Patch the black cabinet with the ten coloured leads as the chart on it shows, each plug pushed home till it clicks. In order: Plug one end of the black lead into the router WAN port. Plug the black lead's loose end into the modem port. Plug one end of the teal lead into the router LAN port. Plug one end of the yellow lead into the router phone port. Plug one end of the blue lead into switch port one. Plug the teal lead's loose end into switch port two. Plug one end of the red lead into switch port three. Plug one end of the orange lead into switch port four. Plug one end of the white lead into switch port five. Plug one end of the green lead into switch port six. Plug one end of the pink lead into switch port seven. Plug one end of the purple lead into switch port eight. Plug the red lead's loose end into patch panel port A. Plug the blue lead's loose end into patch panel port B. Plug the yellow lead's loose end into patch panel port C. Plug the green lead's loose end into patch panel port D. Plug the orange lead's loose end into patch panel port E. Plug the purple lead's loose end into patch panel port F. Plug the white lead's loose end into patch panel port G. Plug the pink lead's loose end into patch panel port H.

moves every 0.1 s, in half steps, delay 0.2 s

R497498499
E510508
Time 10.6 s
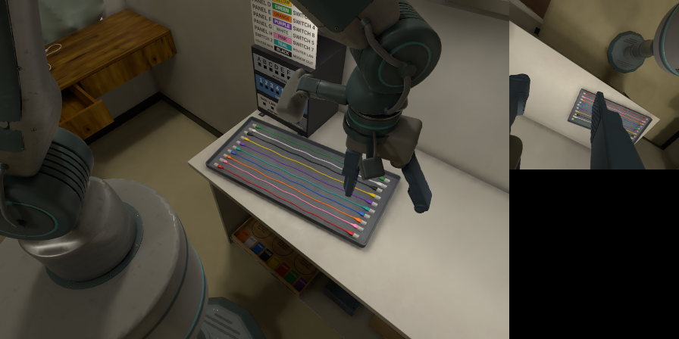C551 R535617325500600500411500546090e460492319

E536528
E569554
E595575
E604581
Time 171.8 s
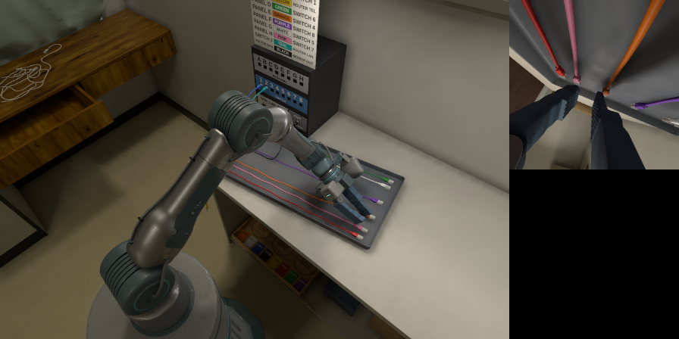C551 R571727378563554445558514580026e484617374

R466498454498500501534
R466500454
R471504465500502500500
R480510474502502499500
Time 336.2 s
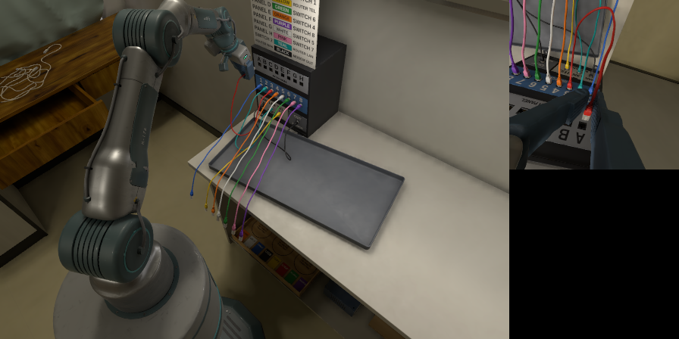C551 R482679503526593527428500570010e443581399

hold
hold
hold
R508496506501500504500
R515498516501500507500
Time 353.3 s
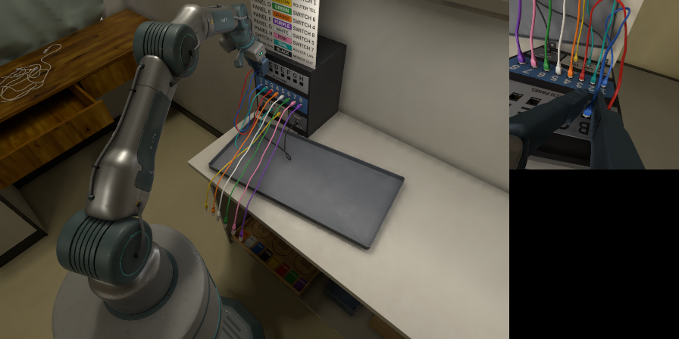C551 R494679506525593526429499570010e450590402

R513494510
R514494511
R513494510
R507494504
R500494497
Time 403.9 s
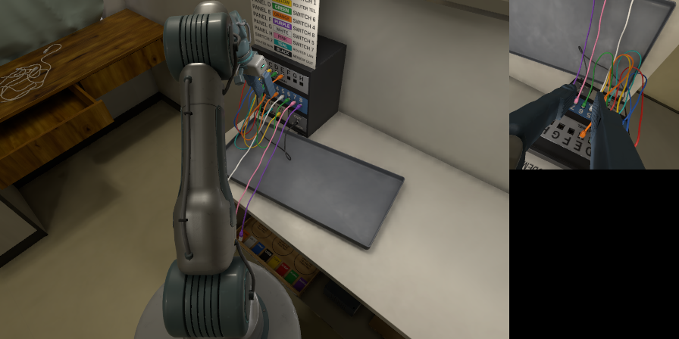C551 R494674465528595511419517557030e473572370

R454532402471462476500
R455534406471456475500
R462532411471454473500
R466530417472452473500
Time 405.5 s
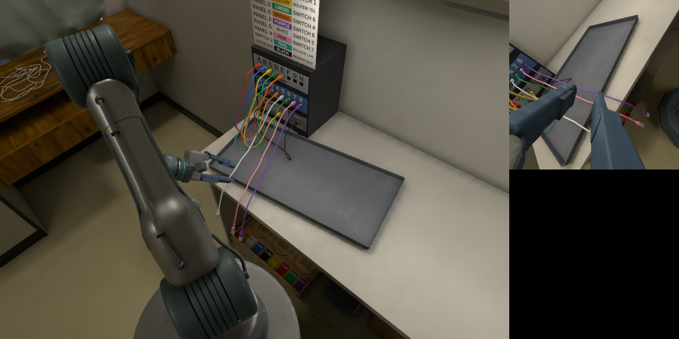C551 R468701401575560526479560423030e433571358

R488534460473448481500
R487536464472448482500
R487540470470448484500
R489544477470448486500
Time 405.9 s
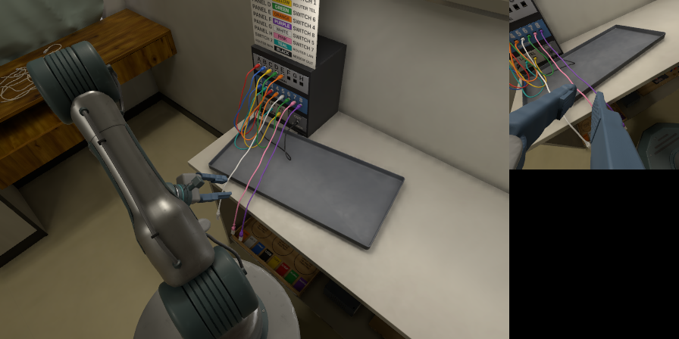C551 R465708392571556543520543412030e423577357

R490552482468448489500
R489560486467448491500
R489568489467448496500
R489570491471454499500
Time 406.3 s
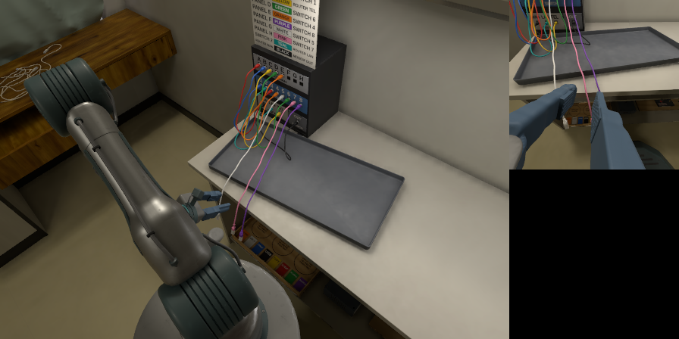C551 R462718387558560556557519420030e418584359

R494546492482472500500
R496516496
R499498498498498501500
hold
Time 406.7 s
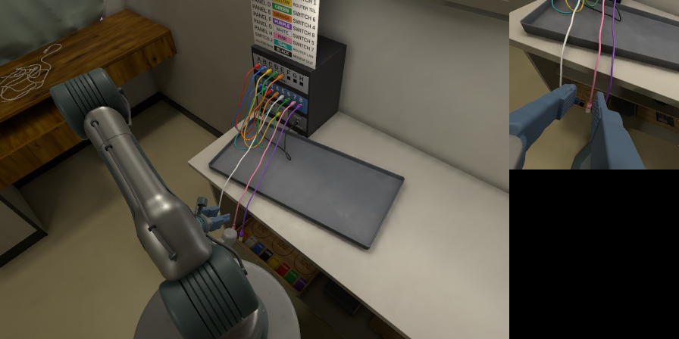C551 R460731386542570558579503439030e419594366

hold
R500498497 B500499500
B500490500
B500476500
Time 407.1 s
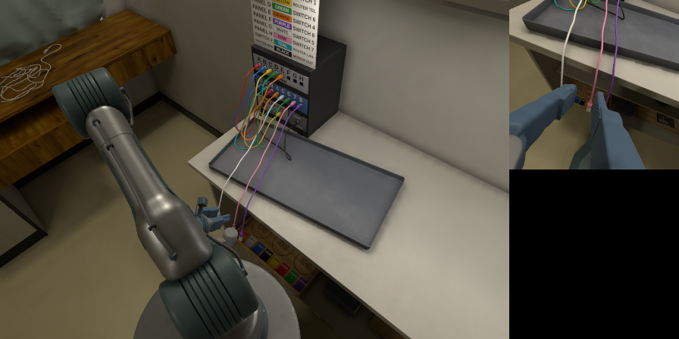C551 R460732386541571558580503440030e420593367

B500464500
R503496495501500502500 B500464500
B500474500
hold
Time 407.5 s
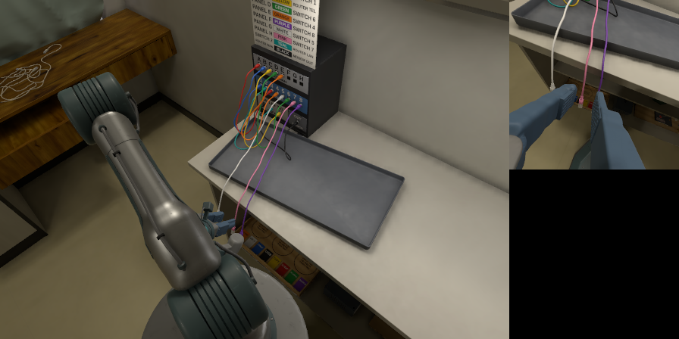C551 R466732379541571558580503440030e426593361

hold
hold
hold
hold
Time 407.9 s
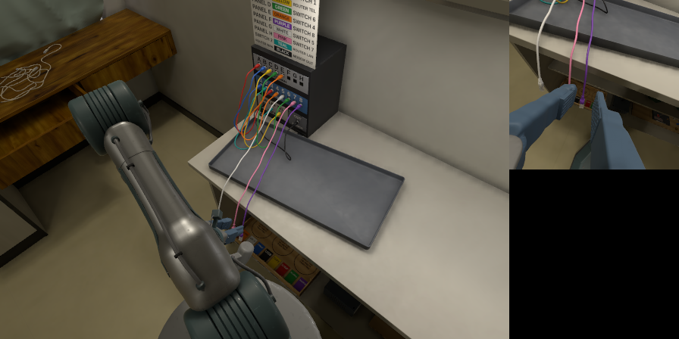C551 R471732375541571558580503440030e431594356

hold
hold
R494532502490484503500
R490560503481470505500
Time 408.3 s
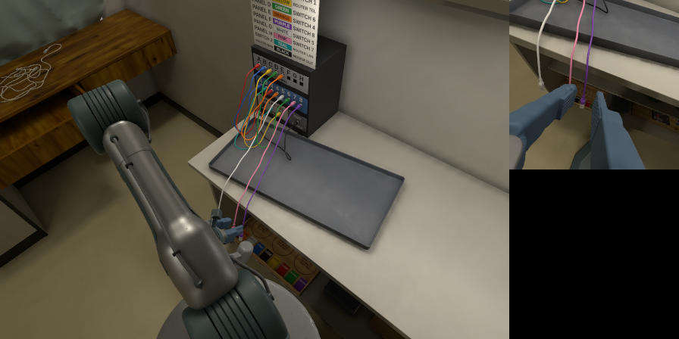C551 R471732375541571558580503440030e431594356

R494550502484476505500
R497518499
hold
R499498498
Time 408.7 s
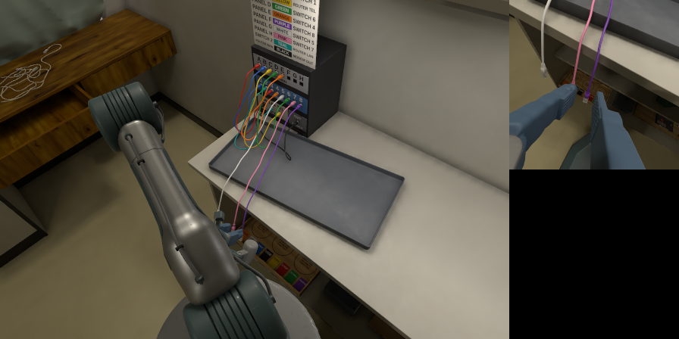C551 R470740376531577556587500452030e436599362

hold
hold
hold
R507516508496506497493
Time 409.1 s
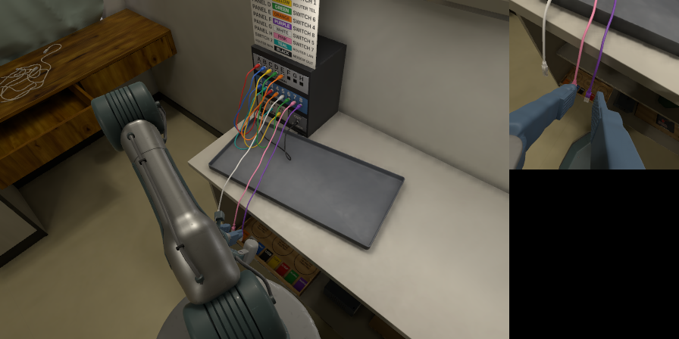C551 R469741376530577556588500452030e436599362

R513534520493514492500
R515540523493514492500
R514534520497510495500
R512526516499506498500
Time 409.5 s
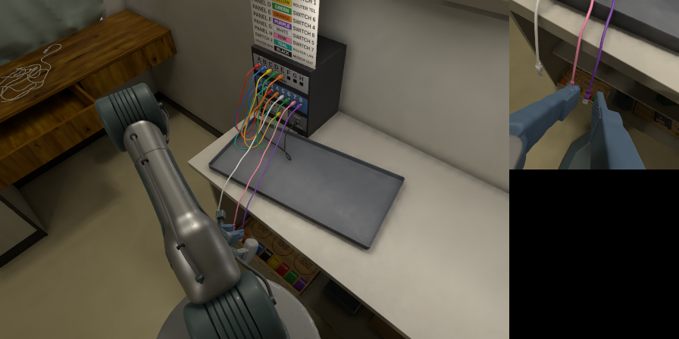C551 R471745378535578552585497448023e437602364

R511522514
R512520512
R511518510
R504508510
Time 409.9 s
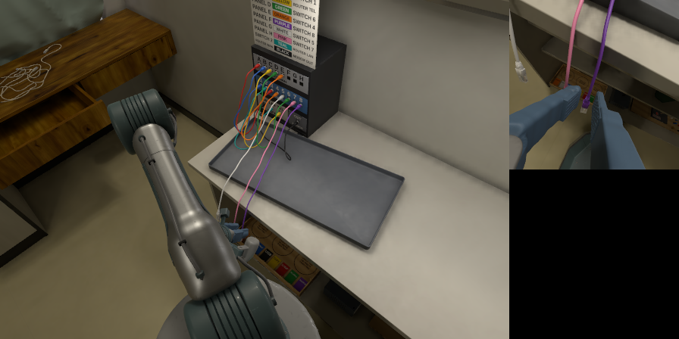C551 R473751382539578549582494444023e439607367

R494502506
R492498502
hold
hold
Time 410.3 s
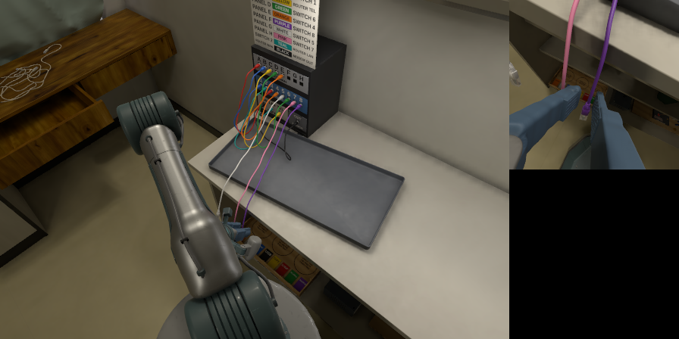C551 R474754385539578549583494444023e441610369

R501496497500500500477
hold
hold
hold
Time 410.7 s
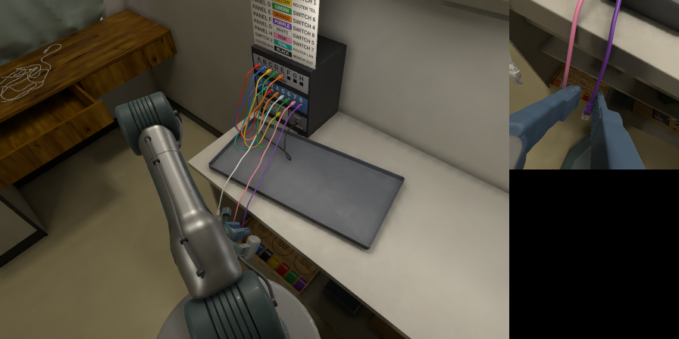C551 R474754385539578549583494444023e440610369

hold
hold
hold
R500464496513522502500
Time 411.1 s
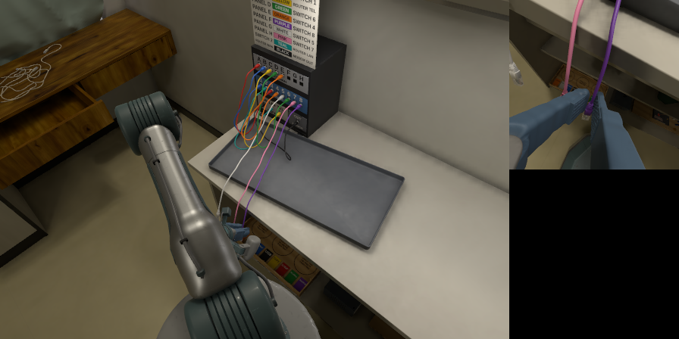C551 R474754385539578549583494444010e440610369

R499432491524546504500
R499418491530554508500
R503420497531554509500
R506424505530554510500
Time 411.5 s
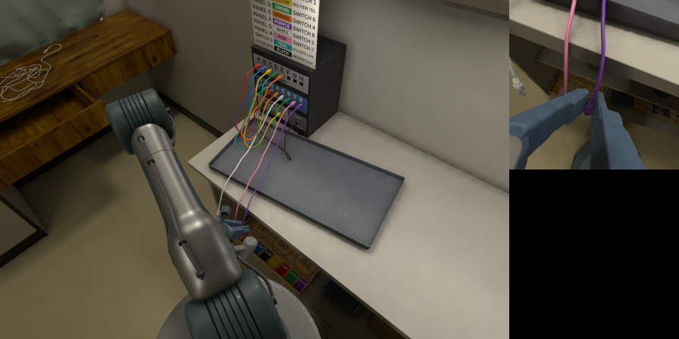C551 R474747384545575549573500431010e437605365

R505426507530554512500
R504428512531554513500
R505432515532552514500
R507436516532552515500
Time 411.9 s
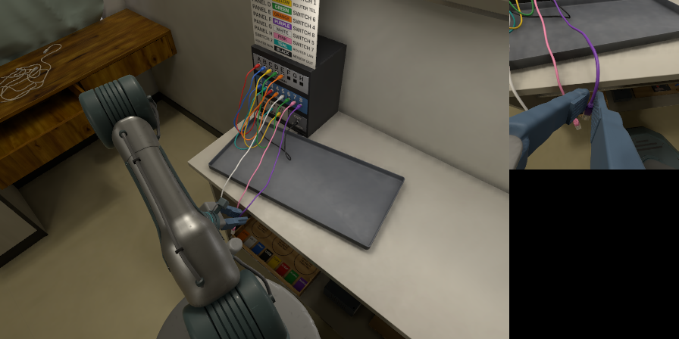C551 R474732385558569544540523411010e435592358

R508438517530552517500
R509440520530552519500
R509442522531552518500
R509442525530550518500
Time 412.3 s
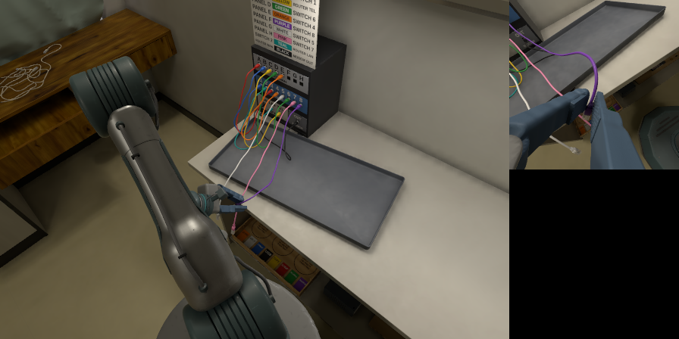C551 R475718389566567535500546411010e440580353

R510442527529550521500
R512440532530550522500
R514440535529550522500
R514440541528550522500
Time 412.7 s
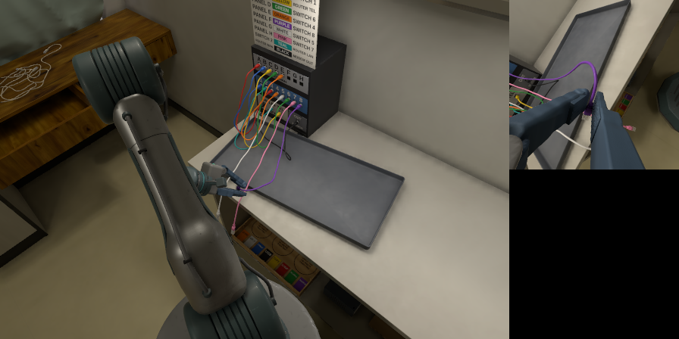C551 R477706395567570525461561431010e448570349

R513440546530550524500
R517442551530550524500
R518444557529548525500
R521448564528548525500
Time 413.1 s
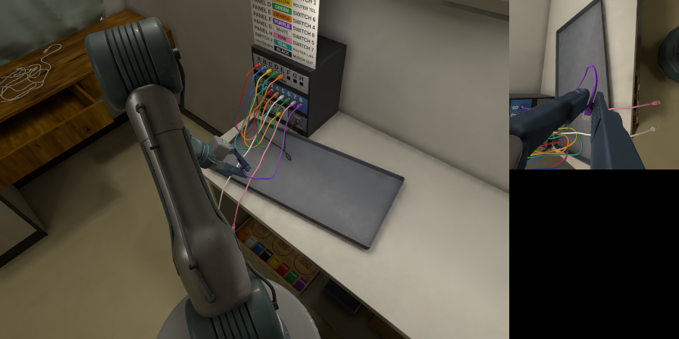C551 R480694404562577516430563465010e458563346

R523452570527550526500
R524464577527550527500
R526474586526548526500
R528484594525544524500
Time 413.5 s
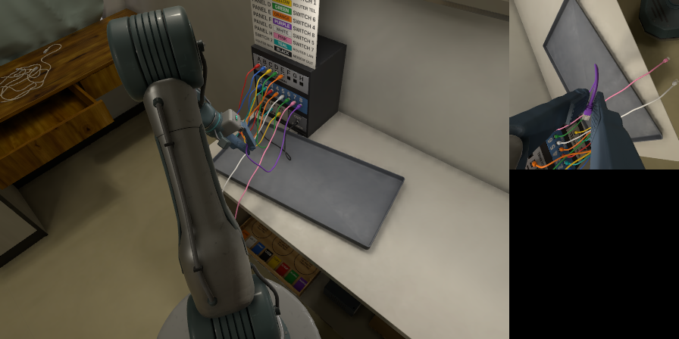C551 R485683418551585511414551507010e467559345

R531490600523540524500
R532492603524534522500
R532492606523528519500
R532492605523524515500
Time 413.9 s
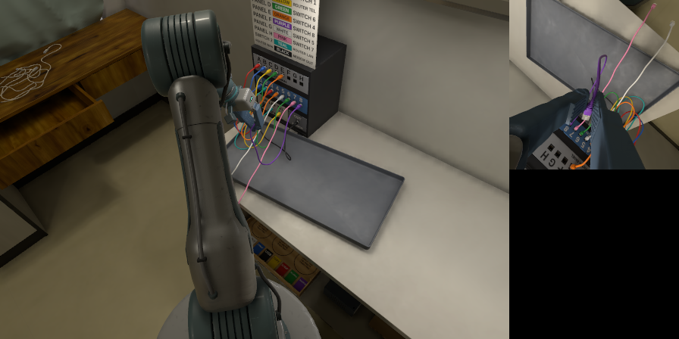C551 R491680438539592511415530544010e474565352

R536494604524520514500
R539494604523518513500
R539496598522516513500
R539500574516510507500
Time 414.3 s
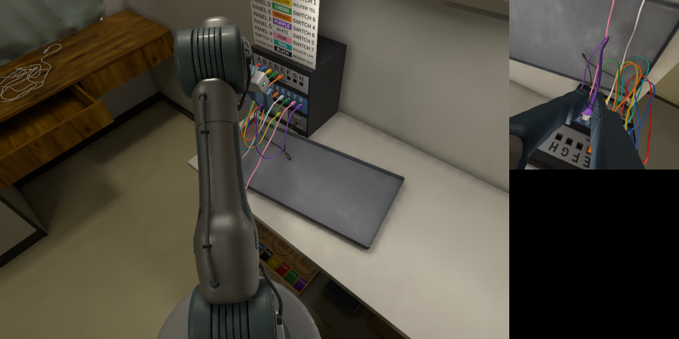C551 R498679461530594519423512563010e481576362

R535502547
R521502522
R507500507
hold
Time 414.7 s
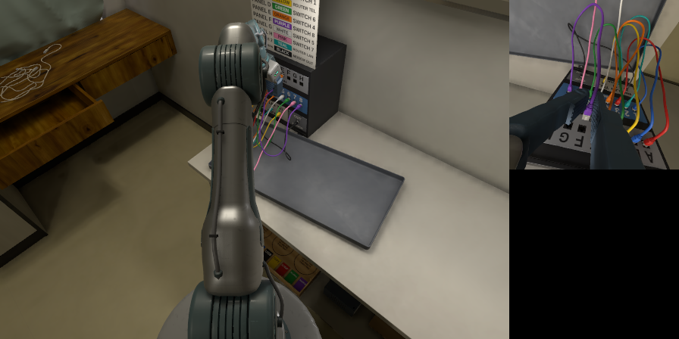C551 R506679478526593526428500570010e486587369

hold
hold
hold
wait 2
R500496494
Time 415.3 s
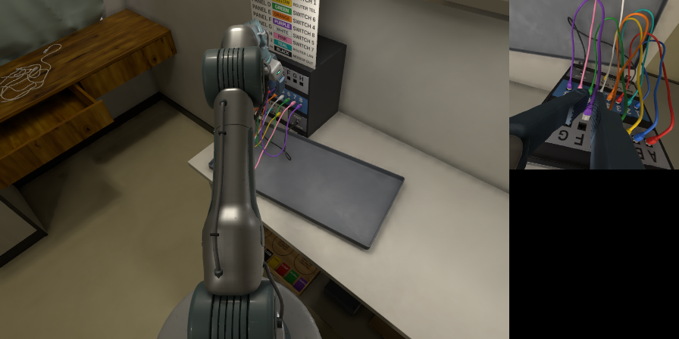C551 R507680479526593527428500569010e486589370

hold
hold
hold
R510496507504502504500
R518496519506504506500
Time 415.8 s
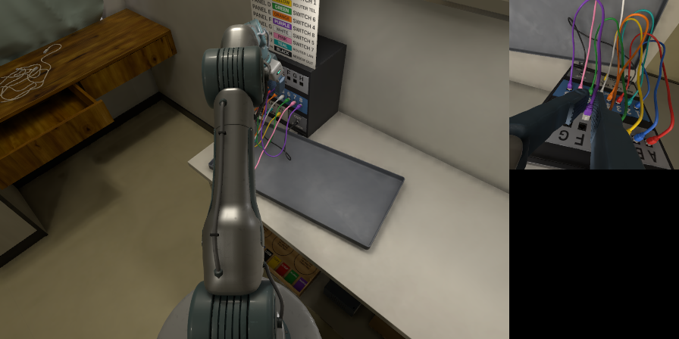C551 R507680479526593527428500569010e486588370

R522496520503502506500
R517496514
R510496507
R506496503503500500500
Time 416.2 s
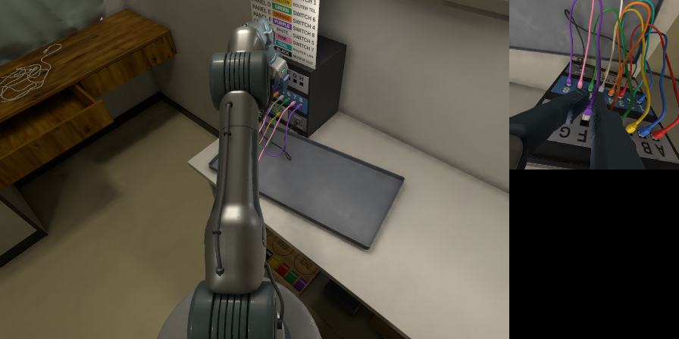C551 R511680482523593528429496570010e489592372

R506494503
R507496504
R507498504
R507498504
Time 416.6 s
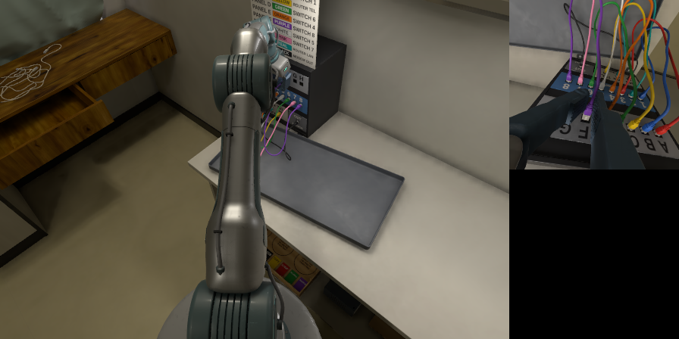C551 R512679484523593529429495570010e490593372

hold
hold
hold
R507498501
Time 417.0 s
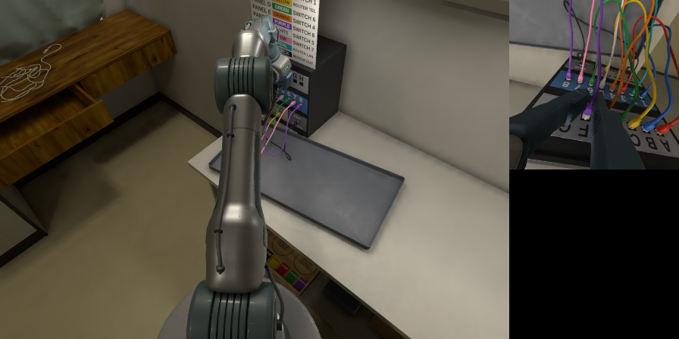C551 R513679485523593529429496570010e490595373

R511496505
R516496510
R517496511
hold
hold
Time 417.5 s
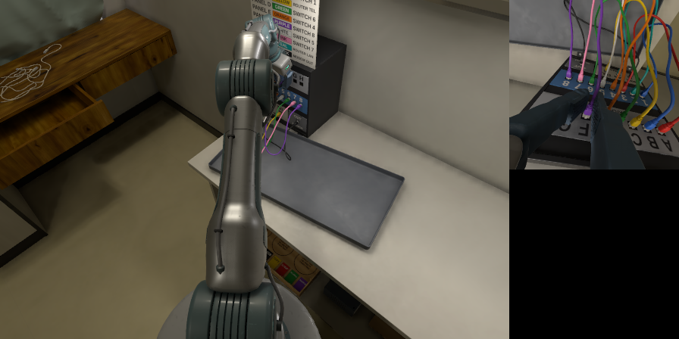C551 R513679486523593529429496570010e491598374

hold
hold
hold
hold
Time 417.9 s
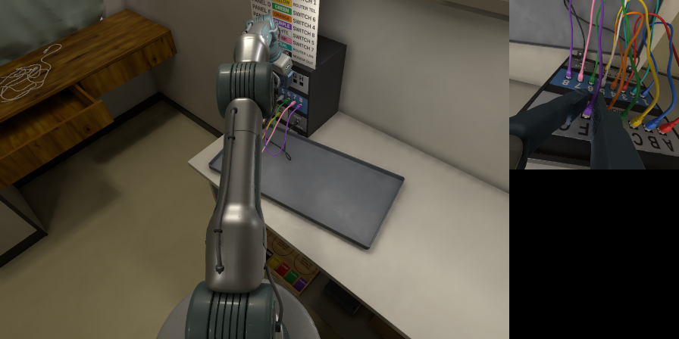C551 R514679486523593529429496570010e491599375

hold
hold
R516496510
R517496511
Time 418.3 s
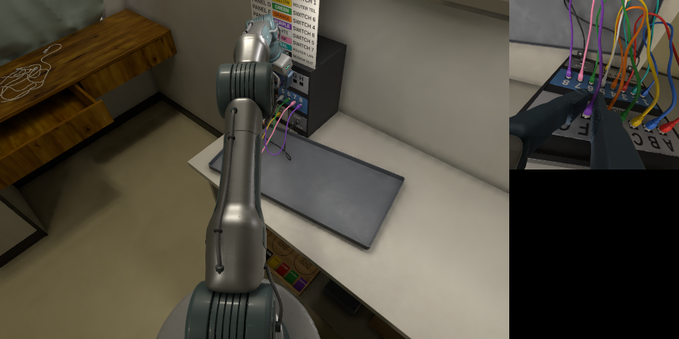C551 R514679486523593529429496570010e491599375

hold
hold
hold
R516496510
hold
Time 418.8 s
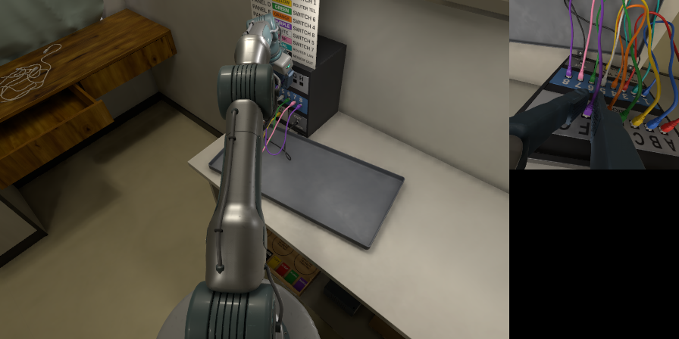C551 R514680487523593528429496571010e491600375

R517496511
R516496510
R509496503
R501496496
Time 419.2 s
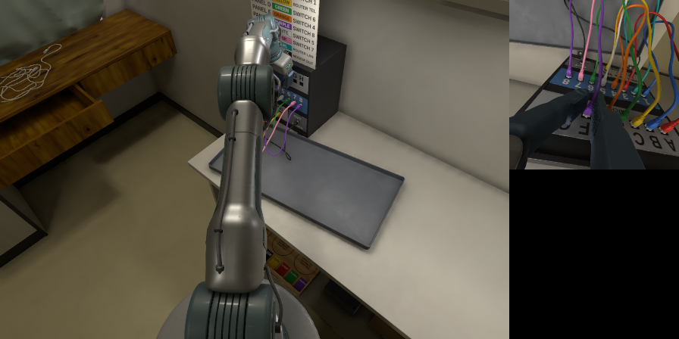C551 R514680487523593528429496571010e491601375

R500494494
hold
hold
R503494494500502500510
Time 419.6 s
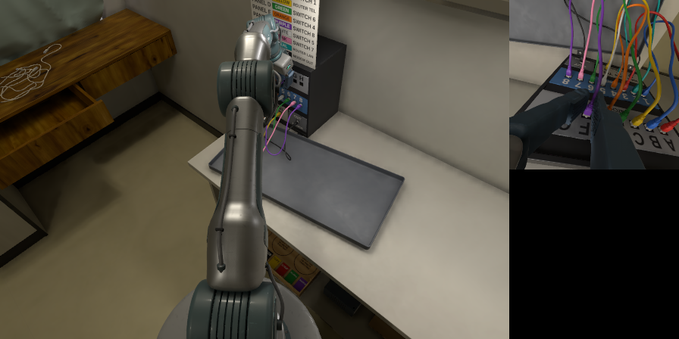C551 R514680487523593529429496570010e491598374

R503494494500502500506
hold
hold
R500494494
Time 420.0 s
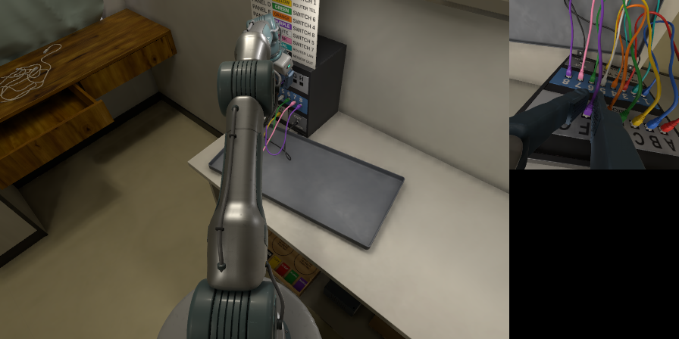C551 R514679487523593529429496570015e491598374

R497486492
R491472489
R488448483
R481436473500500500514
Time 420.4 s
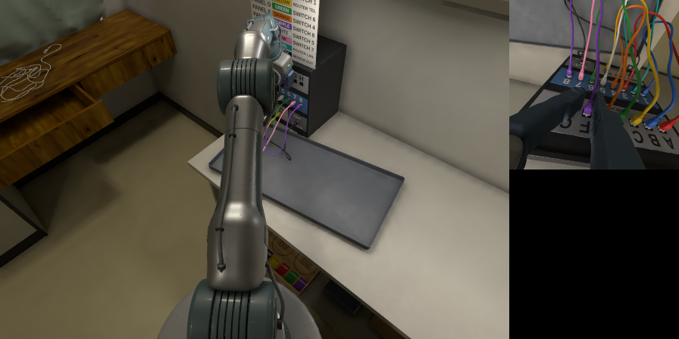C551 R514678486523593529429496571016e491597374

R464460448491494497500
R445496427483488495500
R435518415477484491500
R436526412478480490500
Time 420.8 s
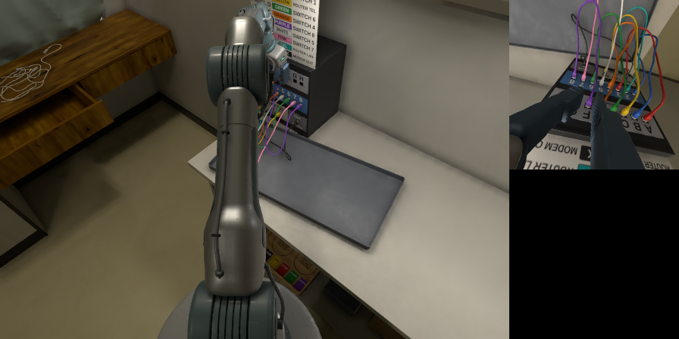C551 R508669479523594526427499569027e488587369

R437528412477476488500
R439530411475474486500
R440530412476472485500
R442532413476468482500
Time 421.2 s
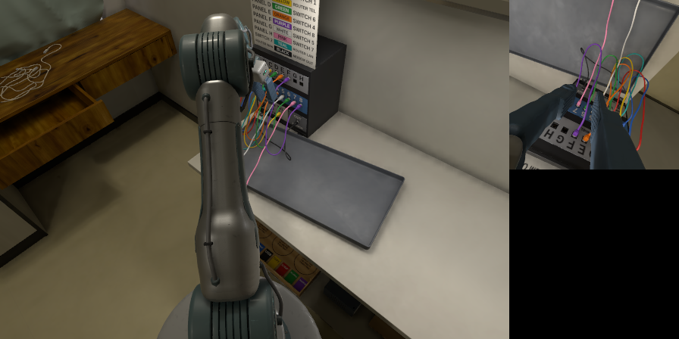C551 R494675461528595515418516555030e481577363

R443534414476462478500
R446534416476458477500
R450534421476454476500
R455532425477452476500
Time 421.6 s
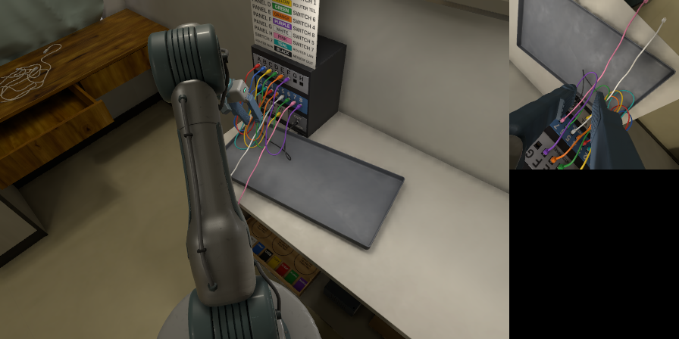C551 R482683443539592508411536528030e471572358

R457532428476452476500
R458530428476452476500
R460530432478450476500
R461528436478450476500
